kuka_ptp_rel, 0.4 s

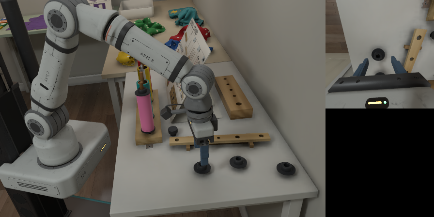R joints 4 25 96 0 59 -29, 598 -38 68, 1 0 -100, -42 91 0, 66. Torso joints 332. Camera 734 -673 623, -30 80 -53, 95 29 -9

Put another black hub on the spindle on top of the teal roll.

PTP_REL {A1 0.26, A2 0.40, A3 -0.17, A4 0.01, A5 -0.23, A6 -0.27}
